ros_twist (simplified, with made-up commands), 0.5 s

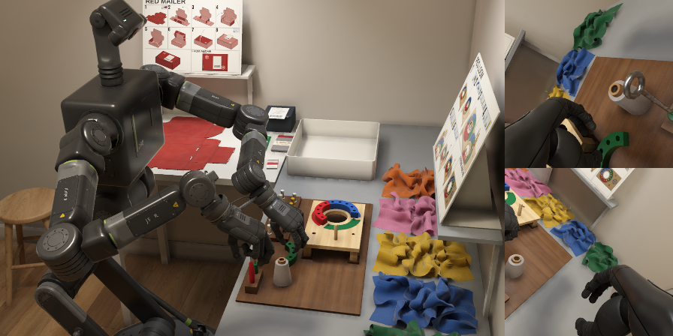R 456 -352 210, 0 0 -100, 98 18 0, 30, tips 15 24 124, 23 69 126, 6 69 125, -10 40 66, -21 39 59. L 496 -82 73, 10 24 -97, -92 38 0, 30, tips 15 -24 124, 24 -69 125, 6 -69 125, -10 -40 66, -22 -39 59. Base. Camera 766 -1459 1039, -23 86 -46, 97 23 -5

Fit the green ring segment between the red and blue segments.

right_twist: {linear: {x: 0.000, y: 0.001, z: 0.000}, angular: {x: 0.00, y: 0.00, z: 0.00}}
right_gripper: {position: 0.029}
right_thumb: {thumb_x: 0.000, thumb_y: 0.000, thumb_z: 0.000}
right_index: {index_x: 0.000, index_y: 0.000, index_z: 0.000}
right_middle: {middle_x: 0.000, middle_y: 0.000, middle_z: 0.000}
right_ring: {ring_x: 0.000, ring_y: 0.000, ring_z: 0.000}
right_little: {little_x: 0.000, little_y: 0.000, little_z: 0.000}
left_twist: {linear: {x: 0.000, y: -0.001, z: -0.023}, angular: {x: 0.01, y: -0.01, z: 0.00}}
left_gripper: {position: 0.030}
left_thumb: {thumb_x: 0.000, thumb_y: 0.000, thumb_z: 0.000}
left_index: {index_x: 0.000, index_y: 0.000, index_z: 0.000}
left_middle: {middle_x: 0.000, middle_y: 0.000, middle_z: 0.000}
left_ring: {ring_x: 0.000, ring_y: 0.000, ring_z: 0.000}
left_little: {little_x: 0.000, little_y: 0.000, little_z: 0.000}
cmd_vel: {linear: {x: 0.000, y: 0.000}, angular: {z: 0.000}}
